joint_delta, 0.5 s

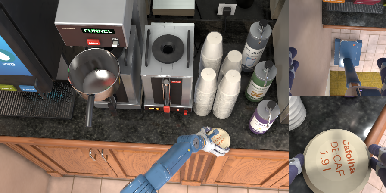R joints 113 47 52 -64 -24 146, 610 -751 20, 33 -55 -77, -82 -57 6, 102, tips 0 -61 146, 12 58 147, -12 57 147. L joints 155 0 43 0 -111 90, 551 225 488, 0 0 -100, 0 -100 0, 126, tips 0 75 145, 12 -74 147, -12 -74 147. Torso joints 827. Camera 142 -586 1513, 40 10 -91, 8 -99 -8

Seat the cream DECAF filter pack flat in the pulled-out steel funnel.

R575524551426473525485t500507501i500493501m500494501 L504501506500502500500
